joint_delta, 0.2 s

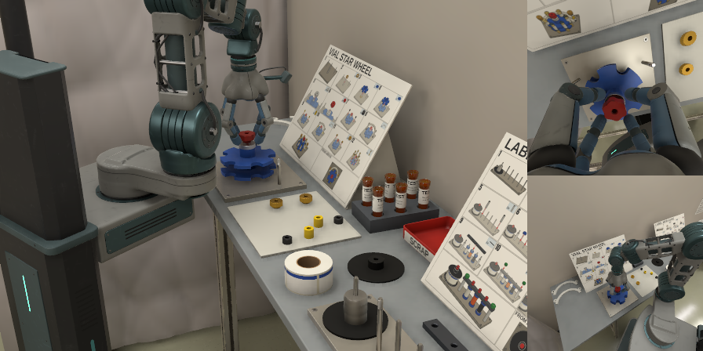R joints 79 -98 -7 127 0 60 -163, 350 -77 117, 0 0 -100, -100 -3 0, 51, tips 0 -35 157, 35 0 158, 0 35 157, -35 0 157. Torso joints 574. Base. Camera -757 -1177 687, 66 63 -40, 68 -73 -4

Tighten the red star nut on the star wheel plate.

R500499500500501500504499t500502500i497500500m500498500r502500500
